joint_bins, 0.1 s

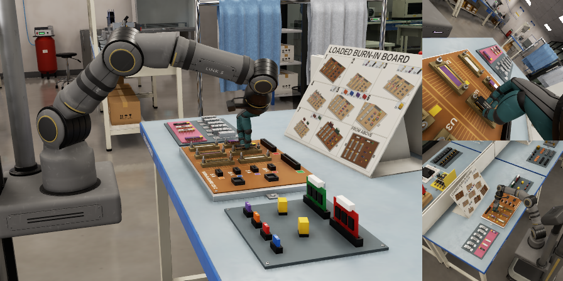R joints 44 41 35 74 15 80 -107, 502 -71 844, 1 2 -100, 2 100 2, 10, tips 12 28 104, 17 50 105, 3 51 105. Torso joints 395. Base. Camera 119 -1230 1185, 24 94 -26, 97 -25 -3

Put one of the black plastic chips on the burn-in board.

128 128 128 128 128 128 128 0 128 128 128 128 128 128 128 128 128 128 128 128 128
